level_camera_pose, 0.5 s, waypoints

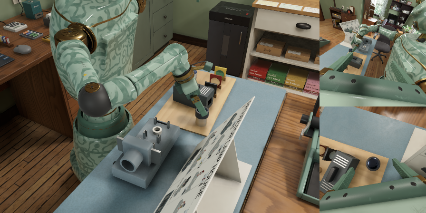R 134 625 825, 45 89 5, 10 0 -100, 110. L 96 381 1221, -35 30 -89, -93 -3 36, 110. Base. Camera 737, -1 62 79, 100 1 0
R533656456545589505510500400110 L524595555465530411407497536110 B500500500

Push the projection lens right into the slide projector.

R534658456545589505510500400110
